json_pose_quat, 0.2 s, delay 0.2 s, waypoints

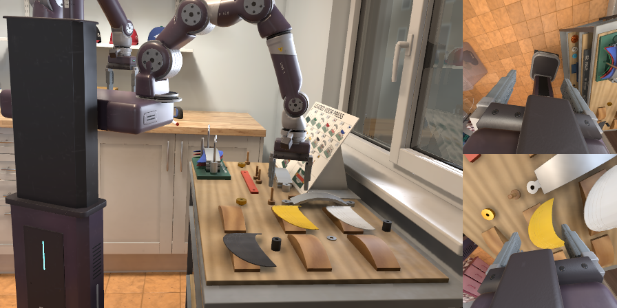R 94 -577 106, 0 0 -100, 14 -99 0, 86. L 392 130 290, 0 0 -100, 0 -100 0, 94. Base. Camera -1035 -738 455, 93 27 -24, 30 -95 6
{"right": {"position": [0.094, -0.577, 0.106], "rotation": [0.001, -0.997, -0.072, 0.000], "gripper": 0.086}, "left": {"position": [0.392, 0.130, 0.290], "rotation": [0.001, -1.000, 0.000, 0.001], "gripper": 0.094}, "base": [0.000, 0.000, 0.000]}

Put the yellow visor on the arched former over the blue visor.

{"right": {"position": [0.091, -0.576, 0.065]}, "left": {"position": [0.393, 0.130, 0.290], "rotation": [0.000, -1.000, 0.000, 0.001]}, "base": [0.000, 0.001, 0.000]}
